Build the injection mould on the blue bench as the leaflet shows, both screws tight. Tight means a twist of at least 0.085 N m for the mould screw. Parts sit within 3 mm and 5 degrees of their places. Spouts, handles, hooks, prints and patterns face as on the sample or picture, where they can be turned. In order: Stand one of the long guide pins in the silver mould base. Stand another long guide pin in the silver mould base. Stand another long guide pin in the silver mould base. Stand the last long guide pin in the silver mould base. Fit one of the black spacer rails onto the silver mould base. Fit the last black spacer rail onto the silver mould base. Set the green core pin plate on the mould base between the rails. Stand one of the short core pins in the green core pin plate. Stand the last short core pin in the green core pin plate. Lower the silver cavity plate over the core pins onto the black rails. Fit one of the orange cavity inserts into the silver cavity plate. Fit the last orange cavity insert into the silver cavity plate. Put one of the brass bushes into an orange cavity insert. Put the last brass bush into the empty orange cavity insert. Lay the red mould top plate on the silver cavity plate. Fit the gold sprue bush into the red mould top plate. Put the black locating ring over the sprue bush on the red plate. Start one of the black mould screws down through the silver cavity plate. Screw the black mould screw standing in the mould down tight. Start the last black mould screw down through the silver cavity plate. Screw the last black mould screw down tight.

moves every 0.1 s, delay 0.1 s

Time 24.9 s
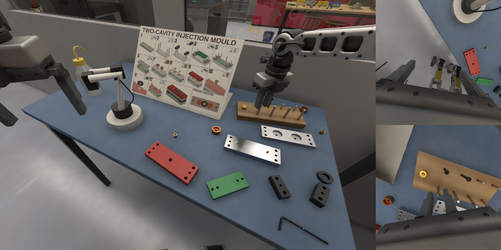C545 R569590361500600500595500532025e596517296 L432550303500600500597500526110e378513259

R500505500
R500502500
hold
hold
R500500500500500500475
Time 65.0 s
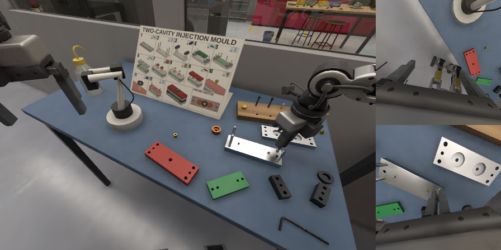C545 R571593317500600500595500531006e621524268 L432550303500600500597500526110e378513259

hold
hold
hold
R500497499
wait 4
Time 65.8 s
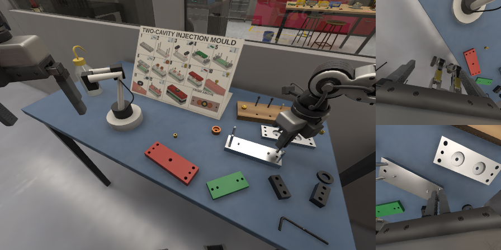C545 R571593317500600500595500531006e621524268 L432550303500600500597500526110e378513259

R500497499
R500495499
hold
hold
hold
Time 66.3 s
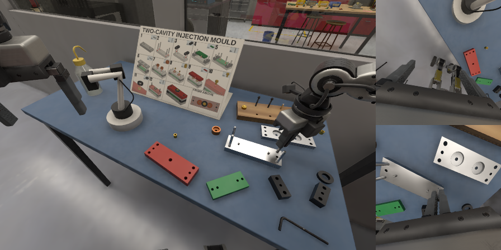C545 R571592317500600500595500531007e621524268 L432550303500600500597500526110e378513259

R500493500
R500488500
R500485500e500493498
R500487500
R500493499
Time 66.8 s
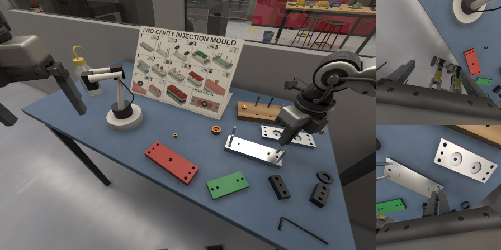C545 R571588317500600500595500531007e622522267 L432550303500600500597500526110e378513259

R500498500
hold
hold
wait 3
R500502500
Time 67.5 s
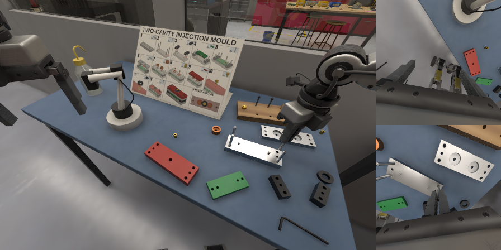C545 R571586317500600500595500531007e621521267 L432550303500600500597500526110e378513259

hold
hold
hold
R500501499502500501500
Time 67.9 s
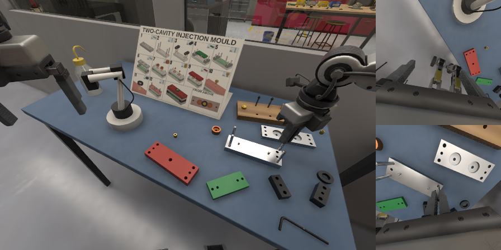C545 R571586317500600500595500531007e621521267 L432550303500600500597500526110e378513259

R501503499504500501500
R501506499
R501509499
R500509500
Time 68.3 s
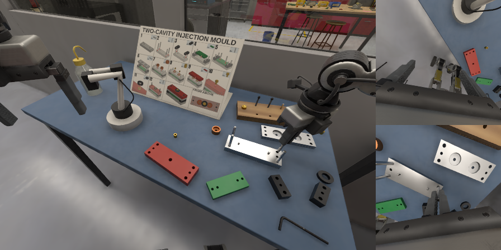C545 R571588317500600503595499531007e623523265 L432550303500600500597500526110e378513259

R500508500
R500510500
R500512500500500500500
R501513500
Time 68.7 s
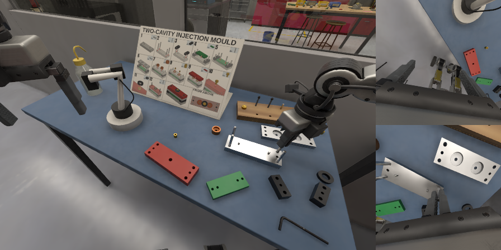C545 R571592317499600503595500531007e623524266 L432550303500600500597500526110e379513259

R501514500
R501513500
R501518500
R501521500
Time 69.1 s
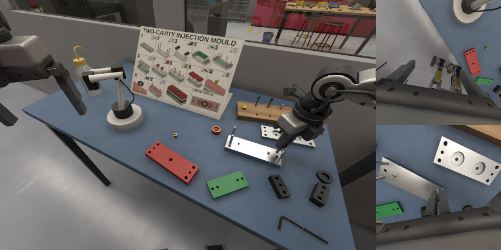C545 R571593317500600504595499531007e623524267 L433550303500600500597500526110e379513259

R501524500
R501525499
hold
hold
R501502503500500500500 L501501503
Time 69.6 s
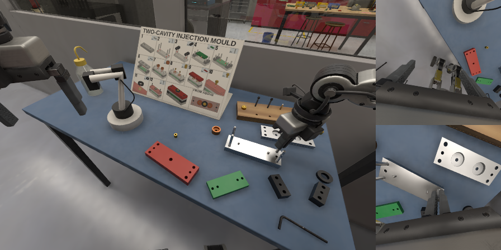C545 R571593318500600505595499531007e623524267 L433550303500600500597500526110e379513260

hold
R501502503500500500500 L501499501
R500502499
hold
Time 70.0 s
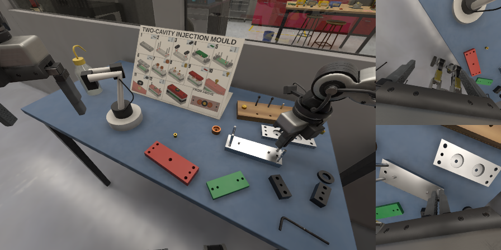C545 R571593318500600505595499531007e622524266 L432550303500600500597500526110e378513259

hold
R501500497
R501500496
hold
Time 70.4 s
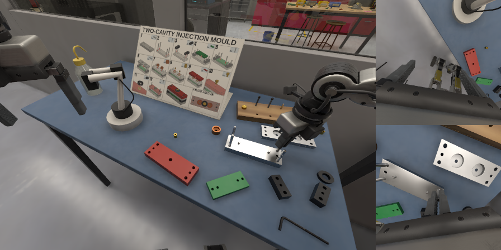C545 R571593317500600505595499531007e623524266 L432550303500600500597500526110e378513259

hold
hold
R501500499499500500512
hold
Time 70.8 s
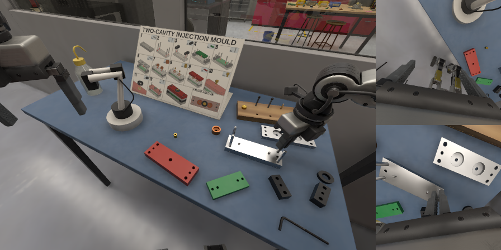C545 R571593317499600505595499531008e623525265 L432550303500600500597500525110e378513259

hold
hold
R499497500
R500491500
R500485500
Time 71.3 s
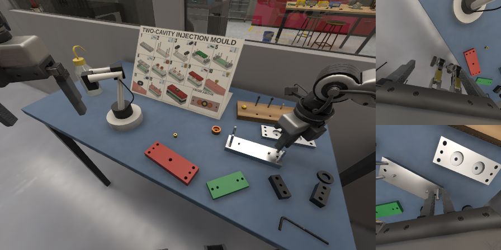C545 R571593317499600504595499531019e623525265 L432550303500600500597500526110e378513259

R500479500
R499476497499501500503
R497475491497502499500
R493484481494504498521
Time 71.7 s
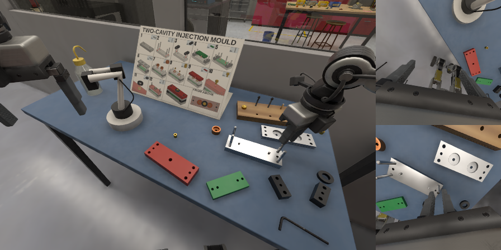C545 R571584316499600504595499531022e623523264 L432550303500600500597500526110e378513259

R489500470490507497500e497494505
R486512462487509497504e497497507
R486516460486510498500e496500508
R487517464487509498500e497501508
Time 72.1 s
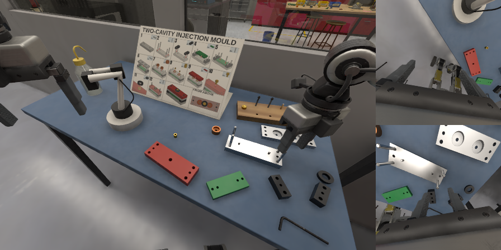C545 R567583304503600491598499522047e622521266 L432550303500600500597500526110e378513259

R489518471489507499500
R493517480493505500500
R497514490497502500500
R499509497
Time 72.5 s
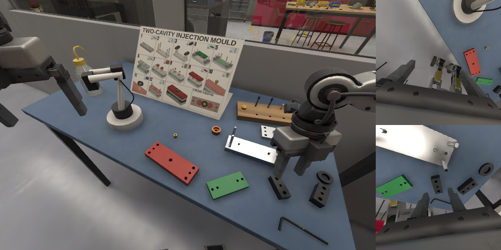C545 R562590292503597475599500511047e621523269 L432551303500600500597500525110e378513259

R500504500499500500500
hold
hold
hold
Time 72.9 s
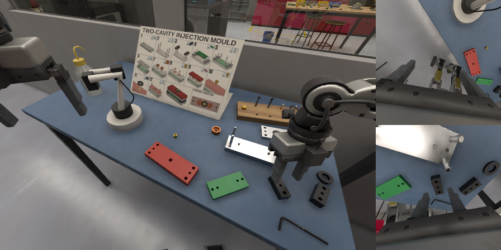C545 R562593291503596474599500511047e621523269 L432551303500600500597500526110e378513259

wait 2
R500502497501500500500
R500505493
R500510493
R500515496
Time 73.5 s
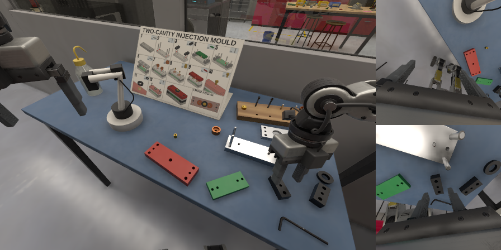C545 R562594290503597475599500511047e621524268 L432551303500600500597500526110e378513259

R500516499
R500513500
R500510500
R500508500
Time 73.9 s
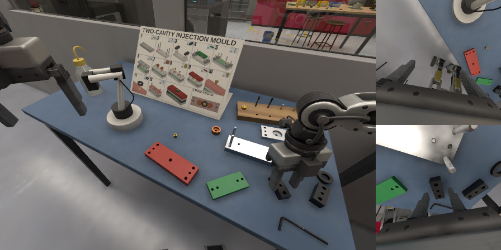C545 R562600289503597474599500511047e621526269 L432551303500600500597500526110e378513259

hold
R500501500
hold
hold
R500500500500500500460
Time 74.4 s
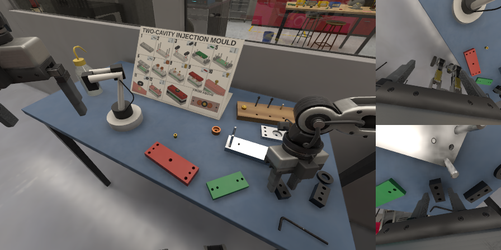C545 R562602289503597474599500511047e621527270 L432551303500600500597500526110e378513259

R500500500500500500460
R500500500500500500462
hold
R500496500
R500489500
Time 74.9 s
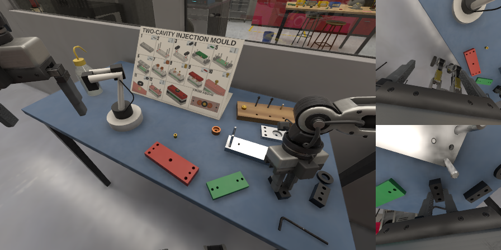C545 R562602289503597474599500511025e621526270 L432551303500600500597500526110e378513259

R498479503500502500500
R494469507500503500500e498487501
R487466517500507500500e490482512
R479471530500512499500
